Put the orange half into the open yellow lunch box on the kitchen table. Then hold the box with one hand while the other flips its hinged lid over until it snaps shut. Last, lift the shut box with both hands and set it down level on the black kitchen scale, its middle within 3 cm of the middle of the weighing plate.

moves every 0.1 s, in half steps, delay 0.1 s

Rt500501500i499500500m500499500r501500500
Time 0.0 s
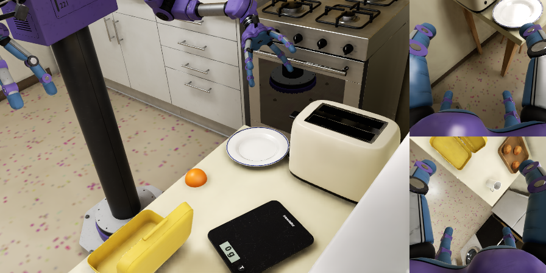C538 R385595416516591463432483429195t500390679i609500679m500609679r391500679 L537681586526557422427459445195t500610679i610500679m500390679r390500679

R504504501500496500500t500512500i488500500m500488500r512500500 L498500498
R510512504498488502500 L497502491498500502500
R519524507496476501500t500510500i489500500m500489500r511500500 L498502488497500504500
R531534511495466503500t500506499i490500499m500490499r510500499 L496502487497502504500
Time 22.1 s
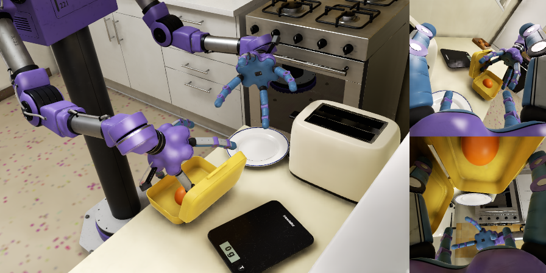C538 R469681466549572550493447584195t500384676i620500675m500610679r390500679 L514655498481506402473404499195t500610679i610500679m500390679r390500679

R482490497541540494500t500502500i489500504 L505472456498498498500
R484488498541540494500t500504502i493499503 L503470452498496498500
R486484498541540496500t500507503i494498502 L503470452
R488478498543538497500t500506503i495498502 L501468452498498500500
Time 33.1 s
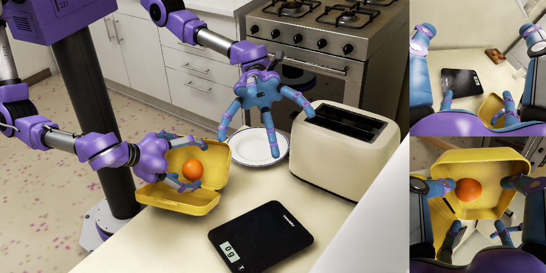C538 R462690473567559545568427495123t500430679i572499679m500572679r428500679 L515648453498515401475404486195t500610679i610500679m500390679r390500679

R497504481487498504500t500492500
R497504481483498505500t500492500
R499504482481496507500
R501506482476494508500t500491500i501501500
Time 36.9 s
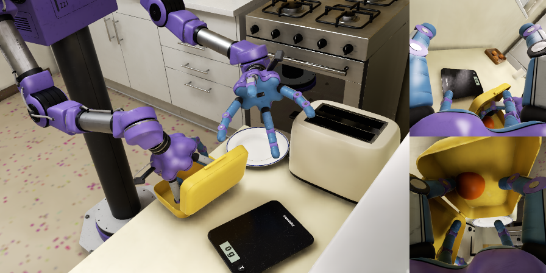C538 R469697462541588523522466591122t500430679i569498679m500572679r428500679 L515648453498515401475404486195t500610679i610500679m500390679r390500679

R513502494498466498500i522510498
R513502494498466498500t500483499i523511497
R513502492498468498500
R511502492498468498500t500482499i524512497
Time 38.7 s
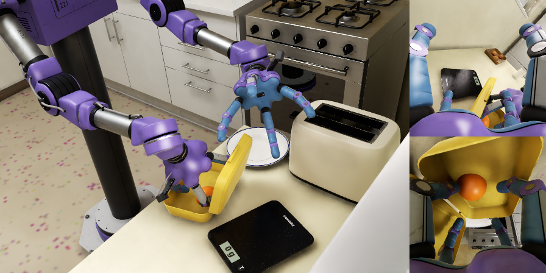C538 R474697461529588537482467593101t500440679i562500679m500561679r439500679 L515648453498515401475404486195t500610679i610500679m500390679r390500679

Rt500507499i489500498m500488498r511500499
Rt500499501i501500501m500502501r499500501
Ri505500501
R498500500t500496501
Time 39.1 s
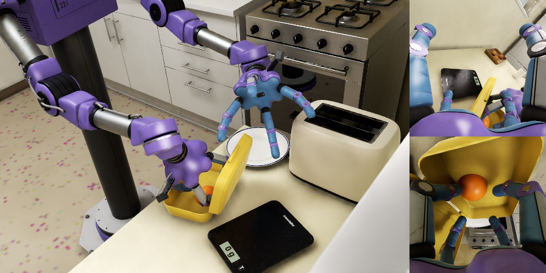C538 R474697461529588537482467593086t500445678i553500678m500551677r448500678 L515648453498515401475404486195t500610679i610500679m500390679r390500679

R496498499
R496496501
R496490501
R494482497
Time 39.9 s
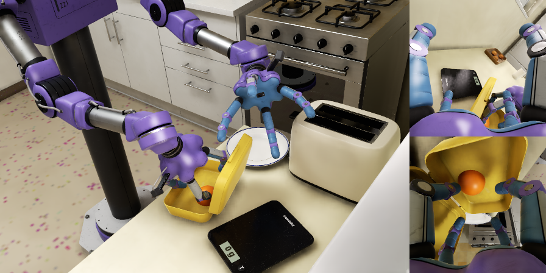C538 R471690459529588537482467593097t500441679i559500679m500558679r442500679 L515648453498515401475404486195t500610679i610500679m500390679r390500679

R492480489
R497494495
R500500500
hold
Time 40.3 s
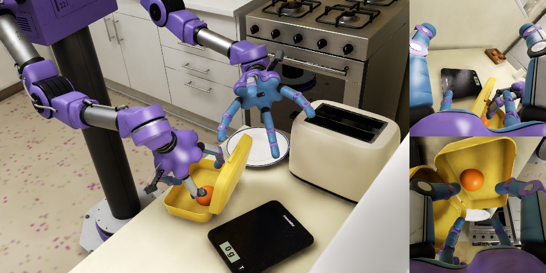C538 R469686457529588537482467593097t500441679i559500679m500558679r442500679 L515648453498515401475404486195t500610679i610500679m500390679r390500679

hold
R490494502t500488500i512500500m500512500r488500500
R477488505502502500500t500476500i524500500m500524500r476500500
R471486518509508495500t500467500i534500500m500534500r466500500
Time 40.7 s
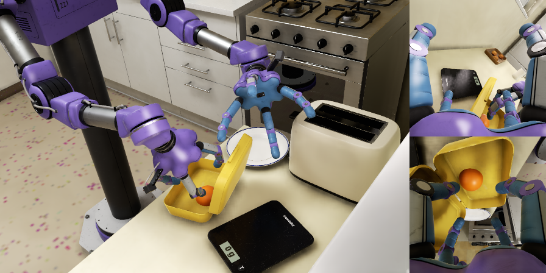C538 R468685457529588537482467593109t500435679i564500679m500564679r437500679 L515648453498515401475404486195t500610679i610500679m500390679r390500679

R475486532518516491500t500464500i538500500m500538500r462500500
R480490539526524488500t500474500i530500500m500531499r470500500
R486490536532532487500t500486500i518500499m500518499r481500499
R488488526536536487500t500492499
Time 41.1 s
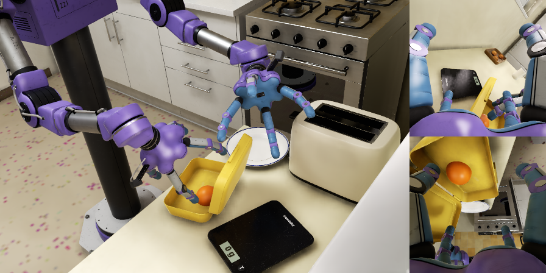C538 R463682465542579544495453588195t500394680i608500679m500608679r392500679 L515648453498515401475404486195t500610679i610500679m500390679r390500679

R489484519536536489500t500494499
R491480509536536491500t500496499
R493476503537536494500t500501500
R494472501537534494500t500502500
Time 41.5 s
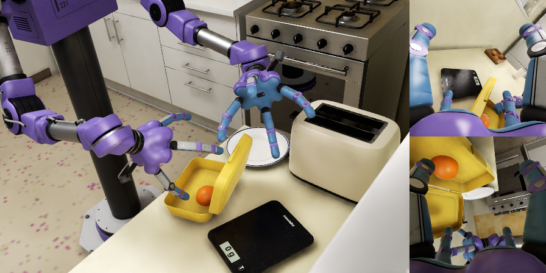C538 R462677467559564549514432572195t500389679i609500679m500610679r390500679 L515648453498515401475404486195t500610679i610500679m500390679r390500679

R496470499537534494500
R494472497537532494500
R495474495537530494500
R493478493537530494500
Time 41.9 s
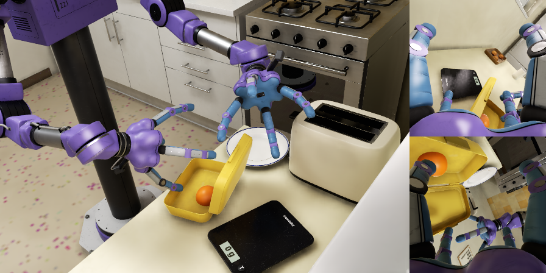C538 R461671467571551549524417550195t500390679i609500679m500610679r390500679 L515648453498515401475404486195t500610679i610500679m500390679r390500679

R489480490537528496500
R487486490539528498500
R487490490539528498500
R486498488539526498500
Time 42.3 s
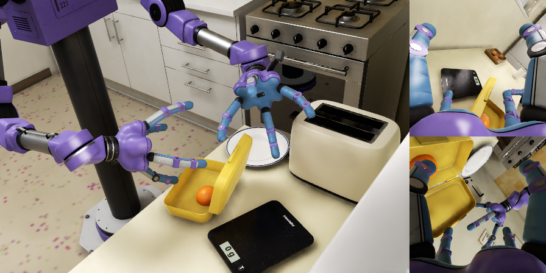C538 R460667465582536544531407520195t500390679i609500679m500610679r390500679 L515648453498515401475404486195t500610679i610500679m500390679r390500679

R482502485536526500500
R480510483536526502500
R480516483536526502500
R480524483536528502500
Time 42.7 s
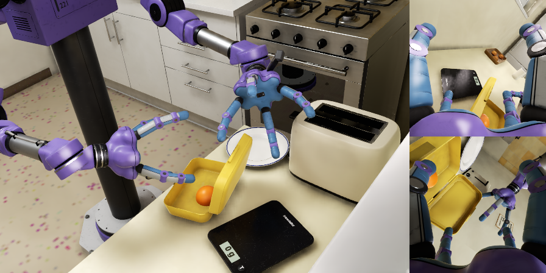C538 R456667462589526536532406488195t500390679i609500679m500610679r390500679 L515648453498515401475404486195t500610679i610500679m500390679r390500679

R478530482534528501500
R478534482532528501500
R481540481532528501500
R484544483533530499500
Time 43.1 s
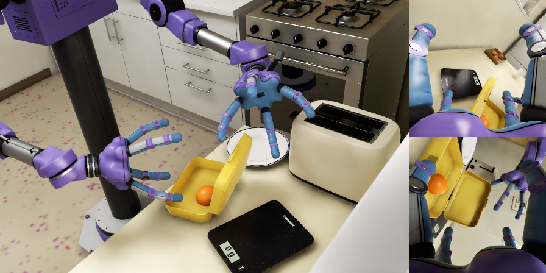C538 R452673457595520523528413459195t500390679i609500679m500610679r390500679 L515648453498515401475404486195t500610679i610500679m500390679r390500679

R488546488531530499500
R495542493529528498500
R501536496525526498500
R502526500517520497500
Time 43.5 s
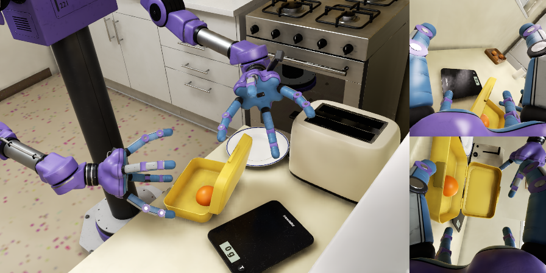C538 R451682454598516507517425436195t500390679i609500679m500610679r390500679 L515648453498515401475404486195t500610679i610500679m500390679r390500679

R504516501510514498500
R504508501506508499500
hold
hold
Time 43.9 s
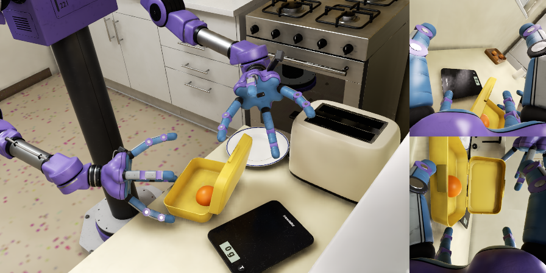C538 R451685454599514500509430429195t500390679i609500679m500610679r390500679 L515648453498515401475404486195t500610679i610500679m500390679r390500679

hold
R506500513500506500500 L493498505500504500500
R511500522500512500500 L486498510502508502500
R517498521 L481496517504512503500
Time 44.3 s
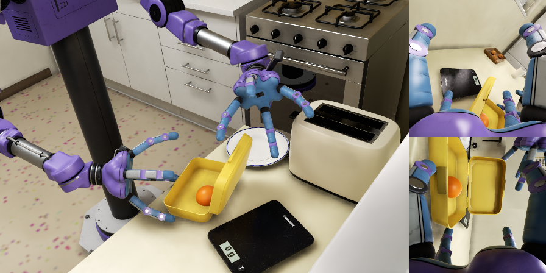C538 R452685456599514497508430429195t500390679i609500679m500610679r390500679 L514648453497516401474404486195t500610679i610500679m500390679r390500679

R521498511 L479496519503516505500
R520500503 L477496519503518505500
R514500498 L475492520501518504500
R509500497r501500500 L472490524499518504500
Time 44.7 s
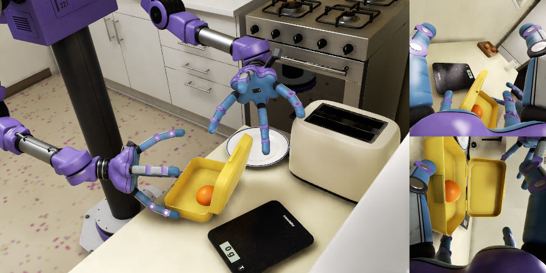C538 R456685457599514494506430429195t500390679i609500679m500610679r389500678 L509647457485518403476404486195t500610679i610500679m500390679r390500679

L469488528495520503500
Rr502500501 L467484529493520503500
R502500500r502499501 L465482531491520503500
L463484531490522502500
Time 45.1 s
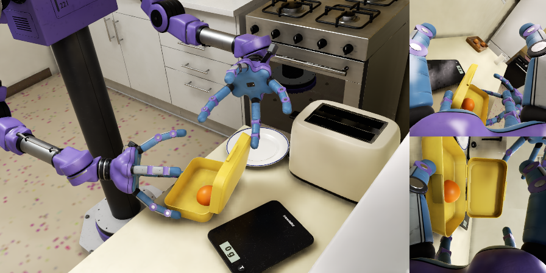C538 R456685457599514494506430429195t500390679i609500679m500610679r389500679 L501643464471514405476403493195t500610679i610500679m500390679r390500679

L465486531489522504500
R502500502t500500501 L465488531489522504500
R502500502r502499501 L463492533489522506500
L462496535489522506500
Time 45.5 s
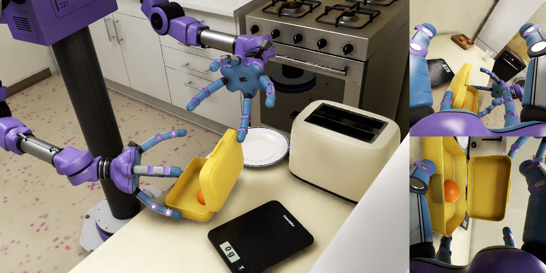C538 R457685457599514494506430429195t500390679i609500679m500610679r390500679 L494641470459507409478402503195t500610679i610500679m500390679r390500679

R502500500 L465500533491522507500
Rt500501500 L472502526491520505500
R504500501 L481502519493516503500
R502500500r502500500 L490500511
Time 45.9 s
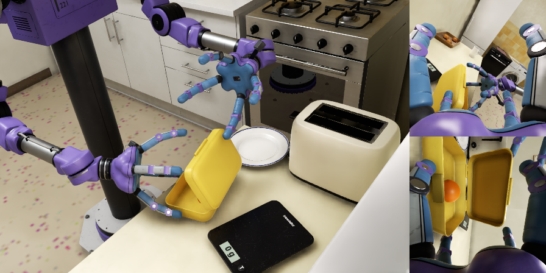C538 R457685458599514494506430429195t500390679i609500679m500610679r390500679 L487641476447500415482402512195t500610679i610500679m500390679r390500679

hold
hold
hold
hold
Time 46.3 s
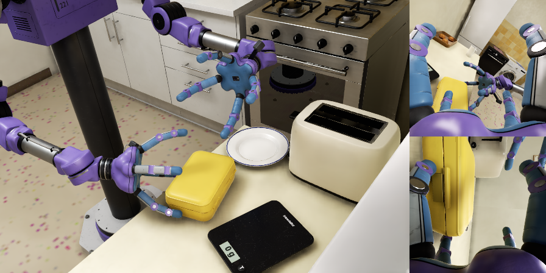C538 R457685458599514494506430429195t500390679i609500679m500610679r391500679 L486641477445499417483402513195t500610679i610500679m500390679r390500679

L491508503502502502500
L483518507504506503500
L470534513506512501500
Rr500500501 L458546520508516499500
L449556527510520502500
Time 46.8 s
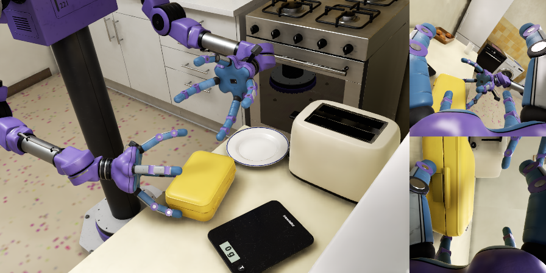C538 R457685458599514494506430429195t500390679i609500679m500610679r391500679 L483644478441500419485402511195t500610679i610500679m500390679r390500679

L447556528510522502500
L453550527510520502500
Rr500500499 L460542522508516501500
L475532514506510501500
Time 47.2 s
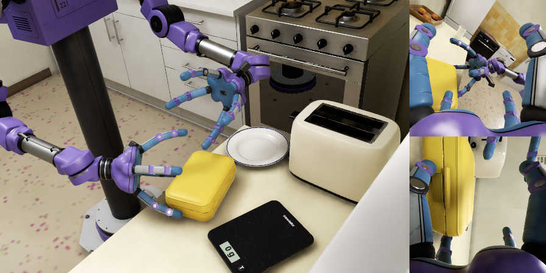C538 R457685458599514494506430429195t500391679i609500679m500610679r390500679 L472656484431505428487401506195t500610679i610500679m500390679r390500679

L489526506
L497520504
L500516502
L500510500
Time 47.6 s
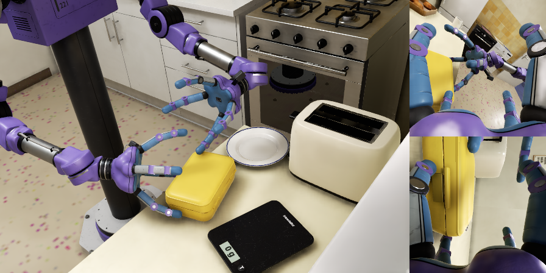C538 R457685458599514494506430429195t500391679i609500679m500610679r390500678 L468662486428506431488401504195t500610679i610500679m500390679r390500679

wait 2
Lm500497499
Lm500496499
L500504500
L500506500m500495498
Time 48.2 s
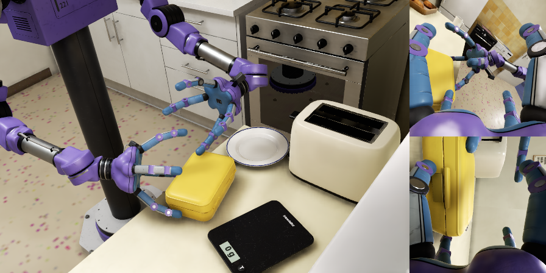C538 R457685458599514494506430429195t500391679i609500679m500610679r390500678 L468663486428506431487401504195t500610679i610500679m500393680r390500679

L500508500
L498510500m500493497
Lm500491496
Lm500489496
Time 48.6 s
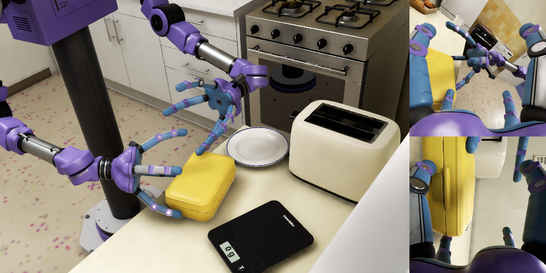C538 R457685458599514494506430429195t500391679i609500679m500610679r390500678 L468664486428507431487401504193t500610679i610500679m500397681r390500679

Lm500487495
Lm500486495
Lm499485494
L498504500m499484493
L500496502500502500500m500483493
L503486505500500500500m500482493
L522482512502494500500m500483493
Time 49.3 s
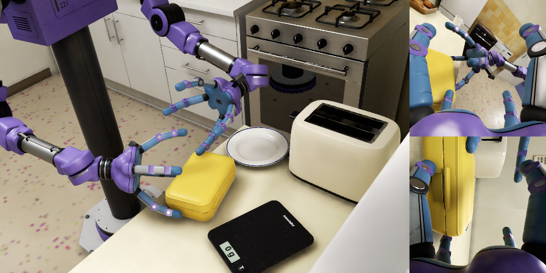C538 R457685458599514494506430429195t500391679i609500679m500610679r390500678 L468663486427507432487401504195t500610679i610500679m500391679r390500679

L542484519502486500500
L557492523502480500500m499492496
L561506524502476502500m499497498
L554526517502476502500m500505502
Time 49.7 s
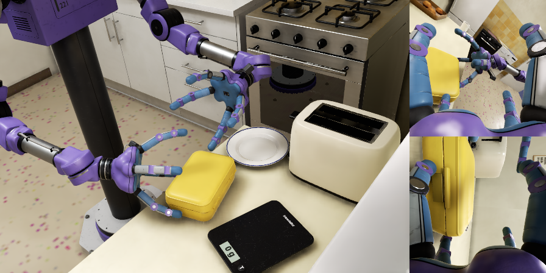C538 R457685458599514494506430429195t500391679i609500679m500610679r390500678 L477660490435508424487401501195t500610679i610500679m500379674r390500679

L535542508502480500500m500510505
L514554498502486500500m501510505
L501554492500490500500
L492546487m500504501
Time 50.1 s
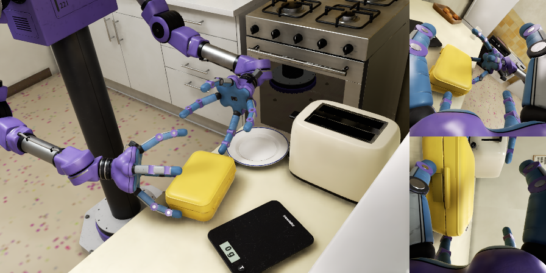C538 R457685458599514494506430429195t500391679i609500679m500610679r390500678 L484671490445508417488401498195t500610679i610500679m500388678r390500679

L491532482500496500500
L491516480m500501500
R502500500500502500500 L493506483
R505500505 L492502487
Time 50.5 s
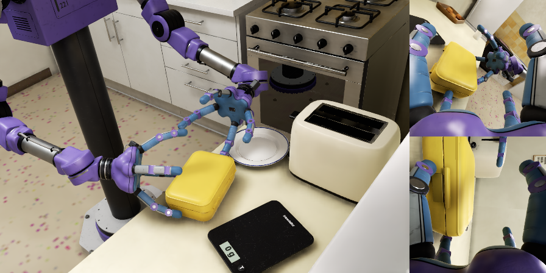C538 R457685458599514494506430429195t500391679i609500679m500610679r390500678 L482675487446508416488401499195t500610679i610500679m500390679r390500679

R508500511500504500500 L493500491
Rr502499502 L493500493
R503498505 L495500495
Rt500500499r506496503
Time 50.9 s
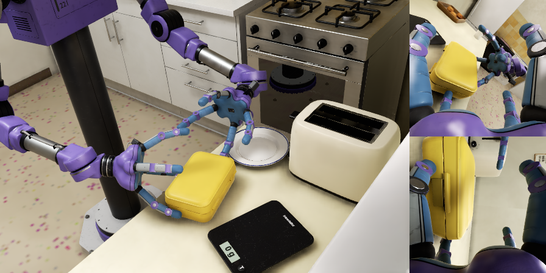C538 R458685459599515492505430429195t500390679i609500679m500610679r385503677 L482675486447509416487401497195t500610679i610500679m501390678r390500679

Rr508496503
Rr509495503
R505500505r510495504 Lm499501501
R511500510t500500501r510494504
R513500510r511494504
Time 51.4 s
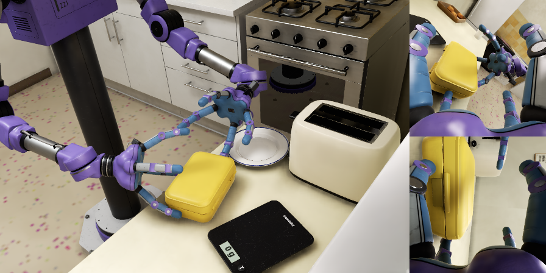C538 R458685459599515491504429429195t500390678i609500679m500610679r386502677 L482675486447510416487401497195t500610679i610500679m500390678r390500679

Rr513493505
Rt500501501r515493505
Rr516492505
Rr517491506
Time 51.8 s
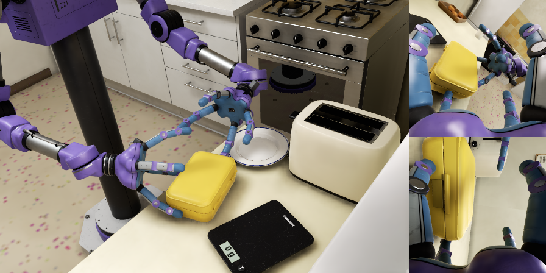C538 R459685459598515491505429430195t500389679i609500679m500610679r385503677 L482675486447510416486401496195t500610679i610500679m500390679r390500679

R505498505t500502500r518491506 Lm498502501
R507492505r518491506 L493492495
R507482505r520490506 L493482495
R508464503 L493466495495500505500
R510448500503496496500t500503501r521492507 L495450491495498505500m498506503
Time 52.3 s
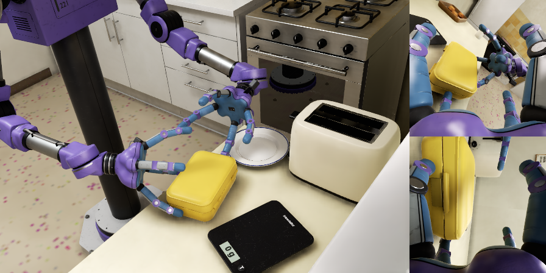C538 R460684459598516491505429430195t500389678i609500679m500610679r385500677 L482674486447511416486401496195t500610679i610500679m500386677r390500679

R518440487503494496500r521494507 L502440484491494507500m498510504
R528442474503494496500t500504501r522495507 L514442476489490508500m499513505
R543462458505492497500 L526462464485484508500m499516506
R553484446505490497500r522495506 L534484453482478509500m499517506
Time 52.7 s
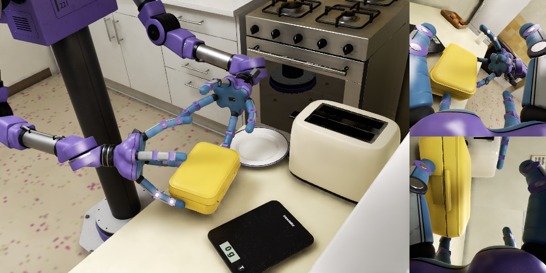C538 R462674456599515493507429430195t500389678i609500679m500610679r388498678 L485664484451509413487401496195t500610679i610500679m500382675r390500679

R558496440503488496500t500503501r522495506 L533498446485474508500m499518506
R558498442503488496500 L531500446487474508500m498518507
R553498447503488496500t500502501r523495506 L526500447489474506500m498518506
R550500453505490497500 L524500449489476504500m497517506
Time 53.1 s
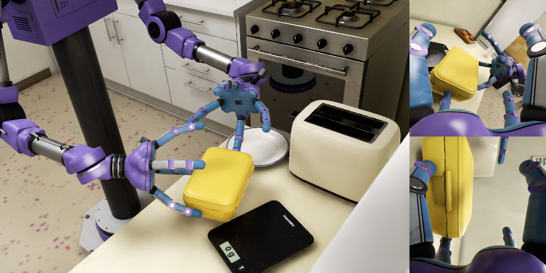C538 R473673444599516501512429431195t500391679i609500679m500610679r389500678 L493663475466503406489401500195t500610679i610500679m501387677r390500679

R545500456505492497500t500501501r523494506 L518498450491476505500m497517506
R545500460505492497500t500500501 L518496452491478505500
R542500464505492497500 L515498456493480505500m496515505
R539500470504492499500t500499500r523493506 L513496457493482503500m495514505
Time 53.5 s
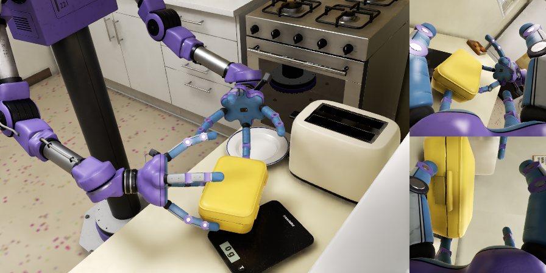C538 R481673433599515506515429432195t500392680i609500679m500610679r390501678 L500664466483502401489401500195t500610679i610500679m502391679r390500679

R535502473504492499500 L508496459493484503500
R532504477505492497500r523492506 L506498460493484503500m494513505
R527512484t500499499 L503504468497486504500
R519518493 L496510473499488504500m493514504
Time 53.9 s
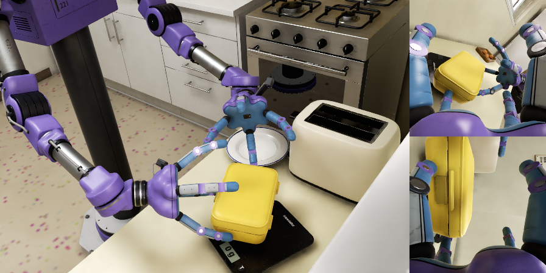C538 R488674426598515510518428432195t500391680i609500679m500610679r390501678 L505666458496503400489401498195t500610679i610500679m502391679r390500679

R512522504506496499500 L491514478501490504500
R509522509 L489514482501492504500
R506520511r523492506 L486510488499496504500m493512503
R506514511 L487504490497498504500m492512503
